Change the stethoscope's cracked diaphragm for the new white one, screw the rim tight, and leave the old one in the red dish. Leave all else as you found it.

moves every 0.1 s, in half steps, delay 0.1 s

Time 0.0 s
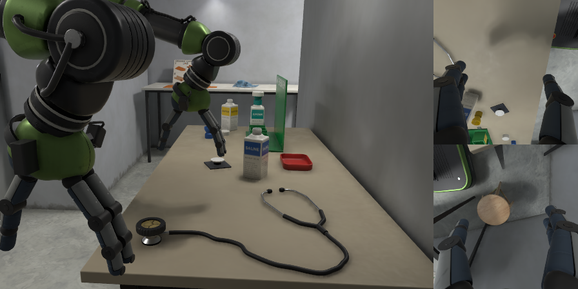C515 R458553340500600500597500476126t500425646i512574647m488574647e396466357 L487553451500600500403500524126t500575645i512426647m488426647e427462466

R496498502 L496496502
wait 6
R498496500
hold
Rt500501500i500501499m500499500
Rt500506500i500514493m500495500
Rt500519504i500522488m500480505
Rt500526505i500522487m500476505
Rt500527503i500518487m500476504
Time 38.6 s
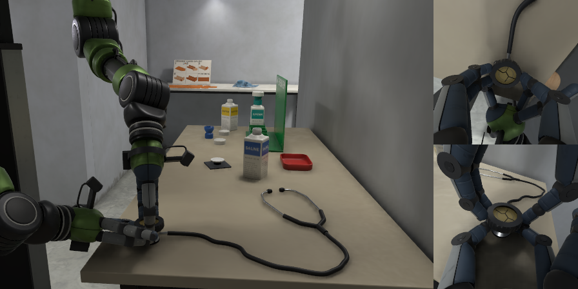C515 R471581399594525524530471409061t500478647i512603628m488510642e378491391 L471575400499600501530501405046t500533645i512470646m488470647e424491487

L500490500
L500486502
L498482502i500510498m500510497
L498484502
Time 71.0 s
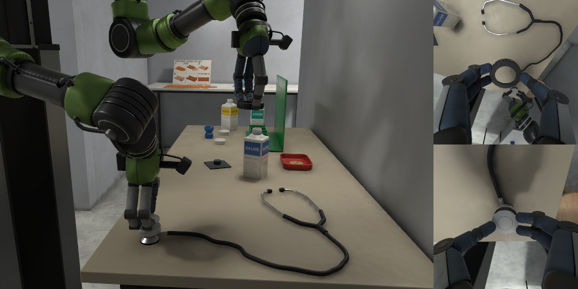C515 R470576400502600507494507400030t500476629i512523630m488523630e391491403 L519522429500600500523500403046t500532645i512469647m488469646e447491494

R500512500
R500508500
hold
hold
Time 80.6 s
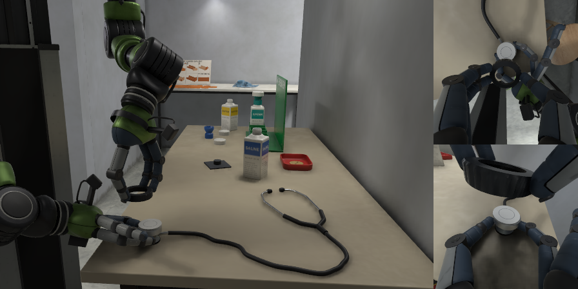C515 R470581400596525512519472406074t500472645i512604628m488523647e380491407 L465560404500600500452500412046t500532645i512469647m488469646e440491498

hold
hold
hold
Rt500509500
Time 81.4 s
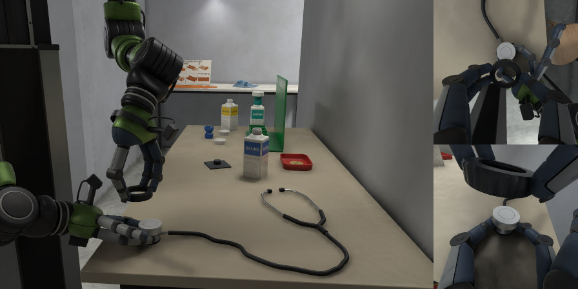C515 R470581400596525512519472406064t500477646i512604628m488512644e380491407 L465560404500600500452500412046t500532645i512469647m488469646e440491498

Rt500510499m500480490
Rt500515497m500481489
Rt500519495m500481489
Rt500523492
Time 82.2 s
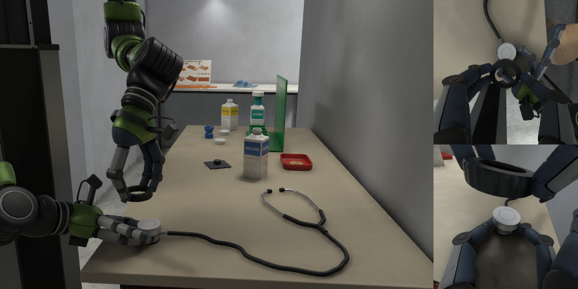C515 R470581400596525512519472406060t500482645i512604628m488514644e380491407 L465560404500600500452500412046t500532645i512469647m488469646e440491498

hold
Rt500498500
hold
Rt500498500
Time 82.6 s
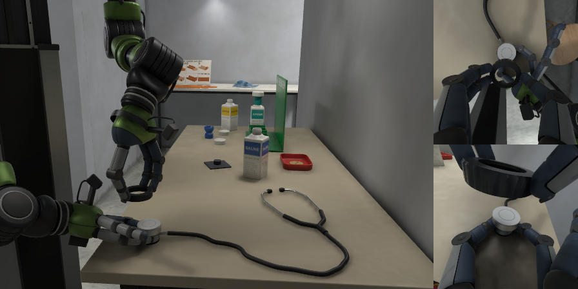C515 R470580400596525512519472406064t500476646i512604628m488509642e380491407 L465560404500600500452500412046t500532645i512469647m488469646e440491498

Rt500506499
Rt500513497
Rt500519495
hold
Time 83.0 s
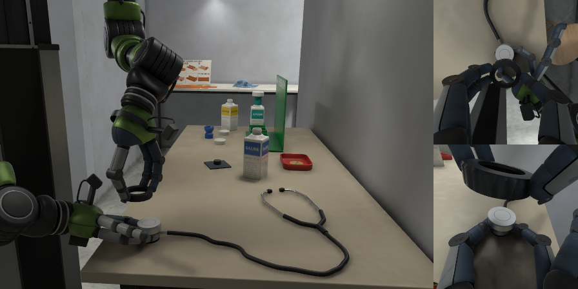C515 R470580400596525512519472406064t500475647i512604628m488508642e380491407 L465560404500600500452500412046t500532645i512469647m488469646e440491498

hold
hold
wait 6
L510520497502500500500
L521540492
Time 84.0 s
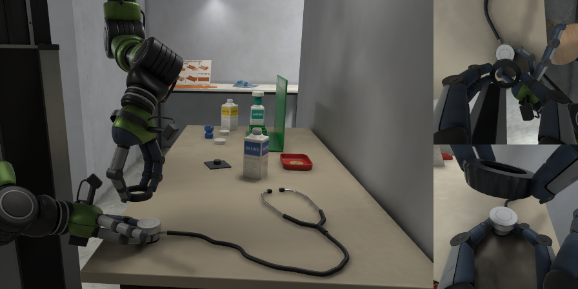C515 R470580400596525512519472406063t500477647i512604628m488509642e380491407 L465560404500600500452500412046t500532645i512469647m488469646e440491497

L527554489504500498500
L525554491
L517544494
L508532499502500500500
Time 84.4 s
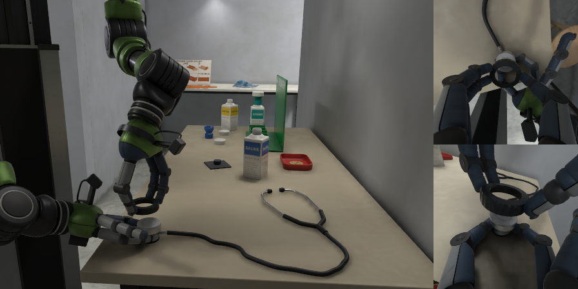C515 R470580400596525513519472406063t500477647i512604628m488510642e380491407 L469568402500600502452501412046t500532645i512469647m488469646e442491492

L504522498
L502514500
hold
hold
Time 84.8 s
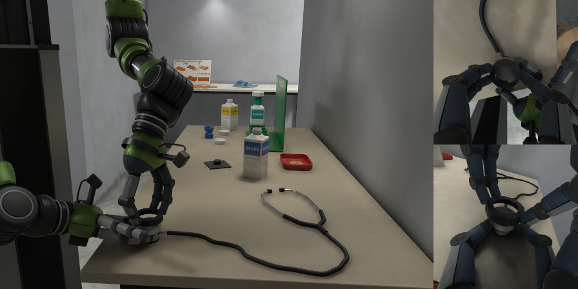C515 R470580400596525512519472406063t500477647i512604628m488510642e380491407 L470572402500600502452502412046t500532645i512469647m488469646e443491490

L498500502
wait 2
L498502502
L498506500
L498508500
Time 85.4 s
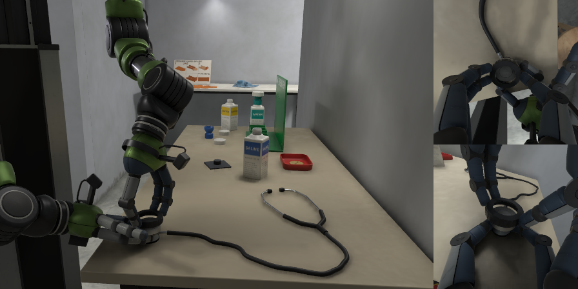C515 R470580400596525512519472406063t500477647i512604628m488510642e380491407 L470573402500600502452502412046t500532645i512469647m488469646e443491491

hold
L500502500
L502500498
hold
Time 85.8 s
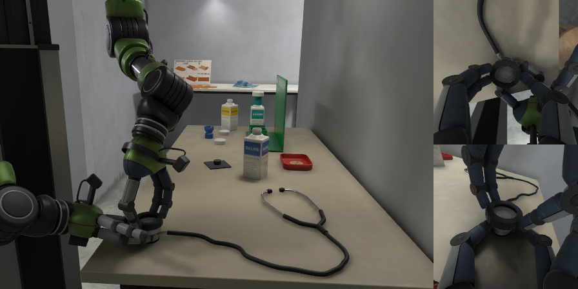C515 R470580400596525512519472406063t500477647i512604628m488510642e380491407 L470573402500600502452502412046t500532645i512469647m488469646e444491490

hold
L500500500i500511497m500510498
hold
hold
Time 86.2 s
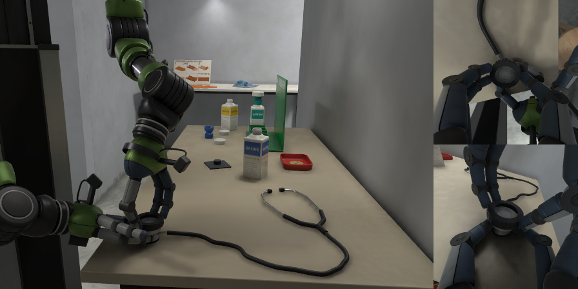C515 R470580400596525513519472406063t500477647i512604628m488510642e380491407 L470574401500600502452502412046t500533645i512470647m488469646e444491490

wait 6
L498498502
hold
hold
hold
hold
L500500500
hold
hold
hold
hold
hold
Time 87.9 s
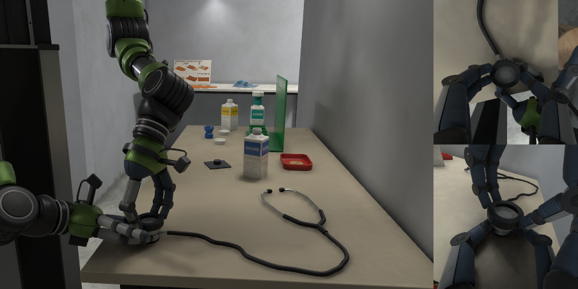C515 R470580400596525512519472406063t500477647i512604628m488510642e380491407 L470574401500600502452502412046t500533645i512470646m488469646e444491490

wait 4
L498498504
hold
L498498502
L500498500
hold
hold
L500500500
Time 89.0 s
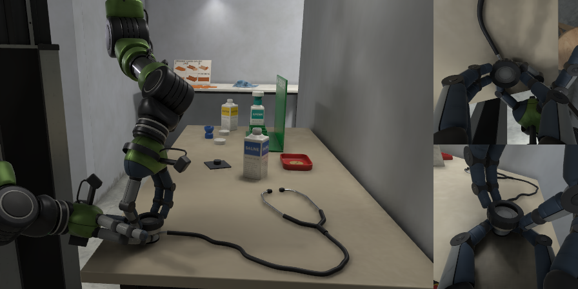C515 R470580400596525512519472406063t500477647i512604628m488510642e380491407 L471574401500600502452502412046t500533645i512470646m488469646e444491490

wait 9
L498500504
hold
L498502504
L498504502
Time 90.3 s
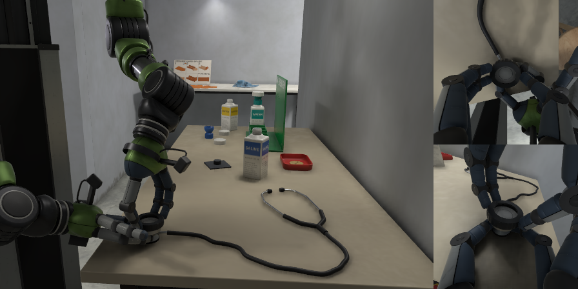C515 R470580400596525512519472406063t500477647i512604628m488510642e380491407 L470574402500600502452502412046t500533645i512470646m488469646e444491490

hold
L498504500
hold
hold
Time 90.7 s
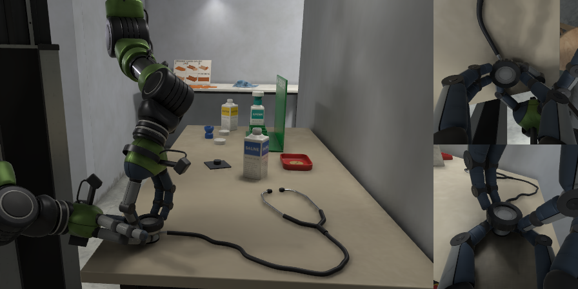C515 R470580400596525512519472406063t500477647i512604628m488510642e380491407 L470574401500600502452502412046t500533645i512470646m488470646e444491489

hold
L500500502
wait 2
L498500502500506500500
L498500502500514500500
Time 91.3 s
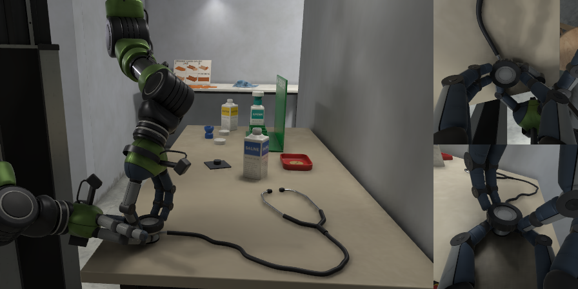C515 R470580400596525513519472406063t500477647i512604628m488510642e380491407 L470575401500600502452502413046t500532645i512470646m488470646e444491489

L498500502500538500500
L500500502500566498500
L500500502500602498500
L500500502500630500500
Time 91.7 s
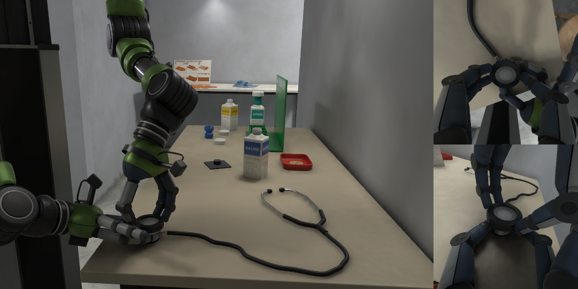C515 R470580400596525512519472406063t500477647i512604628m488510642e380491407 L470575402501600502429502430046t500533645i512470646m488470646e446490486

L500500500502648500500
L500500500502658502500
L500500500502660502500
L500498500502662502500
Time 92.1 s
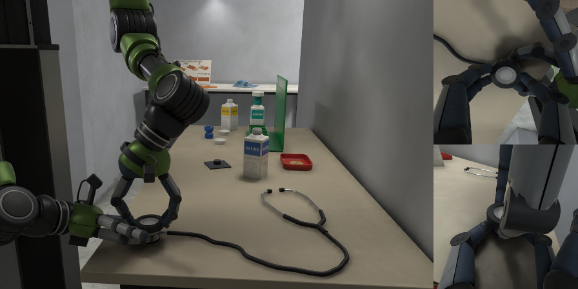C515 R470580400596525512519472406063t500477647i512604628m488510642e380491407 L471575401503600501400503504046t500533645i512470646m488470646e452486473

L500498500502662500500
L500498500502662500500
L500498500502662500500
L498500500502662500500
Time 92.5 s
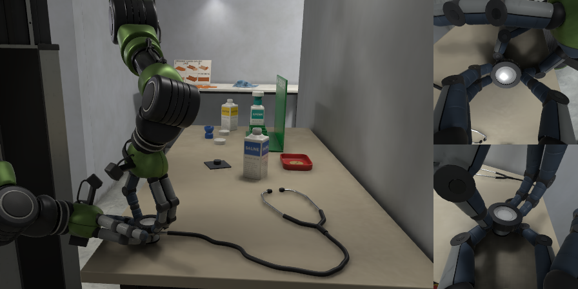C515 R470580400596525512519472406063t500477647i512604628m488510642e380491407 L471575401502600499438502578046t500533645i512470646m488470646e453482462

L498500500500662498500
L498498500500662498500
L498500500500662498500
L498498500500664498500
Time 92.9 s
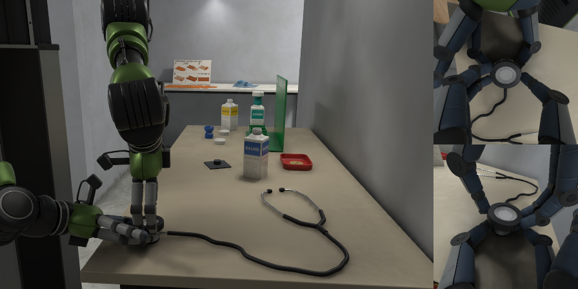C515 R470581400596525512519472406062t500478646i512604628m488510642e380491407 L470575401500600498519502598046t500533645i512470646m488470646e448483461

L498498500500664498500
L498498502498664498500
L498500502498664498500
L498500502498664498500
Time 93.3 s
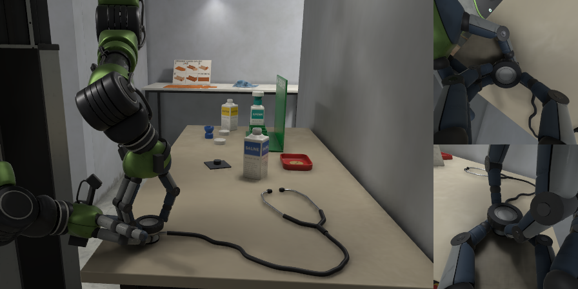C515 R470581400596525512519472406062t500478646i512604628m488510642e380491407 L470575401497600499587503549046t500533645i512470646m488470646e443487473

L498498502498664498500i500509498
L498498502498662498500
L498498502496656498500
L498498502496648500500
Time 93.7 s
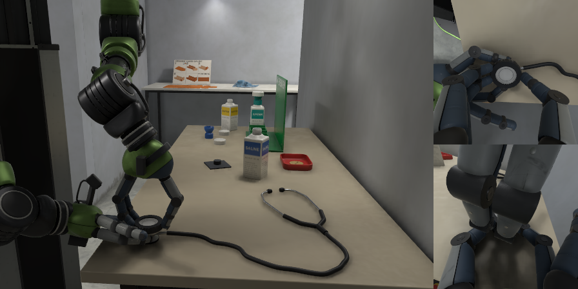C515 R470581400596525512520472406062t500478646i512604628m488510642e380491407 L470575401497600502594504465046t500533646i512470646m488470646e441490487

L500498502496632500500
L500498502494614499500
L500498500494584499500
Rt500504499 L500498500494550499500
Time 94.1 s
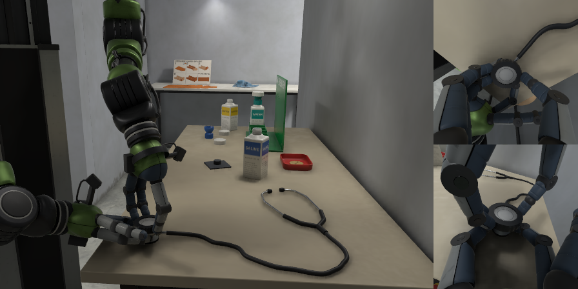C515 R470581400596525512519472406062t500478646i512604628m488510642e379491407 L470575401498600502553503416046t500533646i512470646m488470646e440491494

Rt500507498 L500498500496524500500
Rt500511496
Rt500516494
Rt500519493
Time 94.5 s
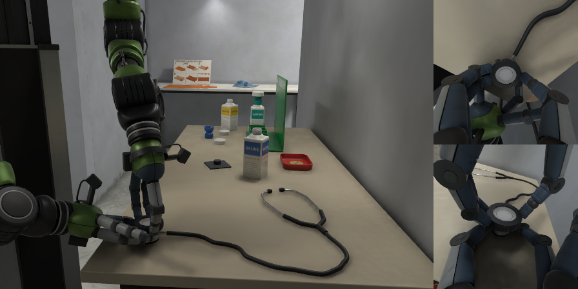C515 R470580400596525512519472406063t500477646i512604628m488509642e380491407 L470575401498600501544502410046t500533646i512470646m488470646e440491495

Rt500523491 Lm500509498
Lt500494499i500504499m500504499
Lt500501500i500499500m500499500
Lt500502500i500498500m500498500
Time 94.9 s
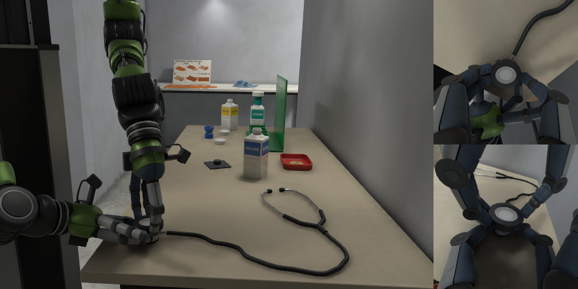C515 R470581400596525512519472406061t500479646i512604628m488511642e380491407 L470575401498600501544502410048t500535646i512469646m488469646e440491495

Lt500503500i500497500m500497500
Lt500503500i500496500m500496500
Lt500507500i500492500m500492500
hold
Lt500503500
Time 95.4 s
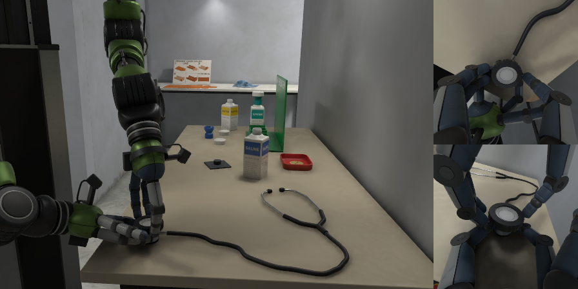C515 R470581400596525512519472406061t500479645i512604628m488512642e380491407 L470575401498600501544502410061t500541646i512462646m488462646e440491495

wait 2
L498496502
L498496502500498500500
L498494502500490500500
L500492502500480500500
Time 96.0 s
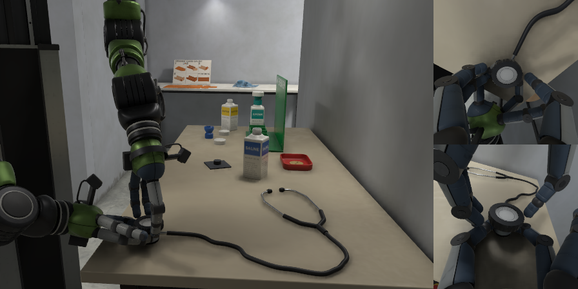C515 R470581400596525512519472406061t500480645i512604628m488512642e380491407 L470574401498600501545502411064t500542646i512461646m488461646e440491495

L500488502500462500500
L500486502500438500500
L498486500500410500500
L498488498500380500500
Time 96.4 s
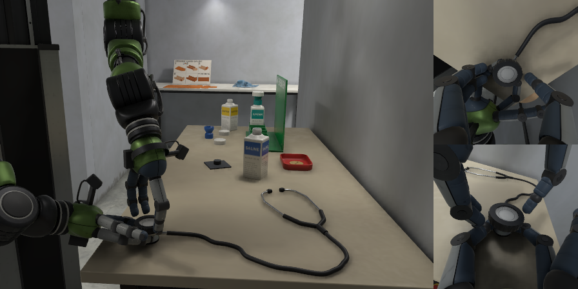C515 R470581400596525512519472406061t500480645i512604628m488512642e380491407 L470573402497600501563502423064t500542646i512461646m488461646e440491494

L500492498500360498500
L500494498500346498500
L502494496500340496500
L502496498500336496500
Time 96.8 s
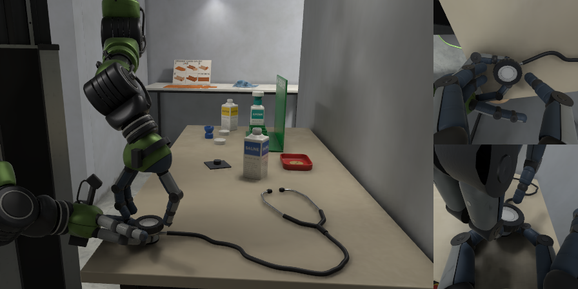C515 R470581400596525512519472406061t500480645i512604628m488512642e380491407 L470572401497600499599503485064t500542646i512461646m488460646e441490484

L502496500500336498500
L500498502502336498500
L500498502502336500500
L500498502502336500500
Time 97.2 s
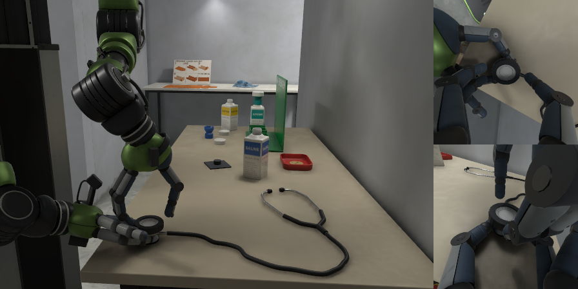C515 R470581400596525512519472406061t500480645i512604628m488512642e380491407 L470572401499600497575503567064t500542646i512461646m488460646e444486470

L502498504502336500500
L502496504502336502500
L502496504502336502500
L502496504502336502500
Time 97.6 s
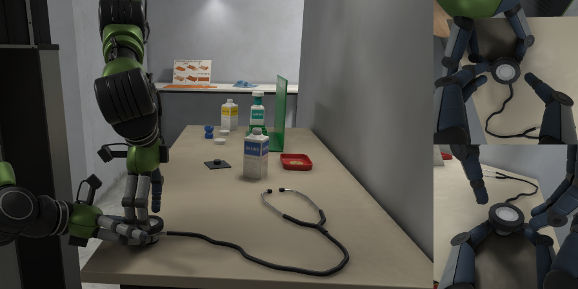C515 R470581400596525512519472406061t500480645i512604628m488512642e380491407 L470572401502600497496503600064t500542646i512461646m488460646e450483462

L499498506502336502500
L500498504502336502500
L497498506502336502500
L498498504500336502500
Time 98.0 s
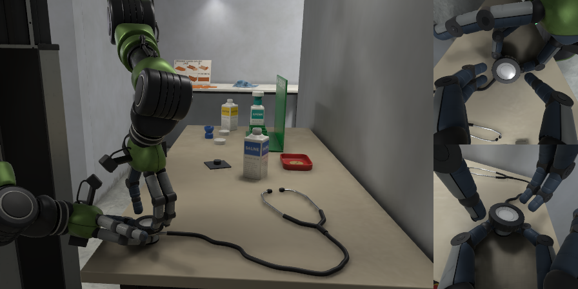C515 R470581400596525512519472406061t500480645i512604628m488512642e380491407 L471572401503600499420503560064t500542646i512461646m488460646e453484467

L498498504500338502500
L498498504500336502500
L496498504500336502500
L496498504498336502500
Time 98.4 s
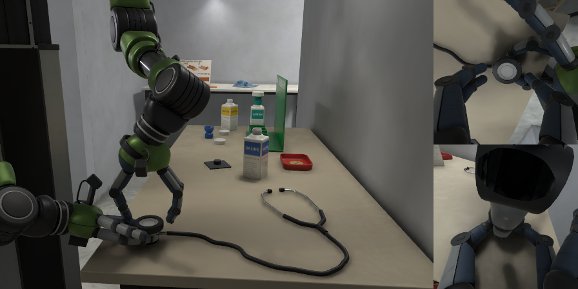C515 R470581400596525512519472406061t500480645i512604628m488512642e380491407 L471572401503600502403503477064t500542646i512461646m488460646e449488479

L496498504498340502500
L498498504496344500500
L498498502496354500500
L496500500496370498500
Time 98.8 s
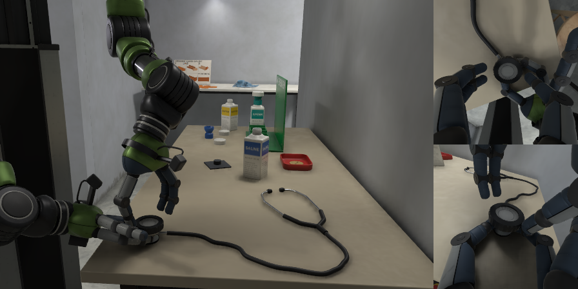C515 R470581400596525512519472406061t500480645i512604628m488512642e380491407 L471572402500600504454503411064t500542646i512461646m488460646e443491491

L496500498496392500500
L496502496496422500500
L498504498496448500500
L498504500498470500500
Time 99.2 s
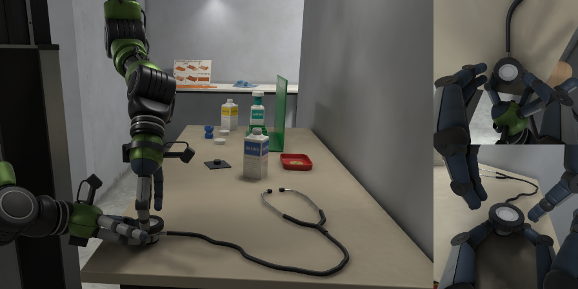C515 R470581400596525512519472406061t500480645i512604628m488512642e380491407 L470572401498600502509502400064t500542646i512461646m488460646e441491495

L498502502500484500500
hold
hold
hold
